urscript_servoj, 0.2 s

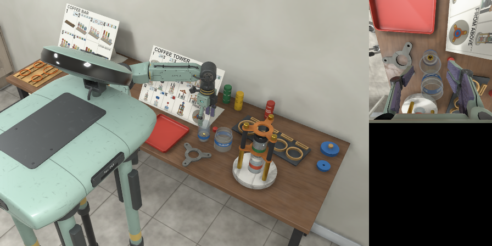R joints -45 102 83 106 -103 -93 29, 700 -73 136, 0 0 -100, 100 0 0, 76. Torso joints 607. Base. Camera -449 -700 1253, 63 41 -66, 55 -83 2
servoj([-0.7936, 1.7729, 1.4500, 1.8429, -1.8020, -1.6287, 0.4994])
rq_move(93)
set_torso([0.607])
set_base([0.000, 0.000, 0.0000])

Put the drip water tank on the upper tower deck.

servoj([-0.7946, 1.7694, 1.4536, 1.8459, -1.7976, -1.6261, 0.4981])
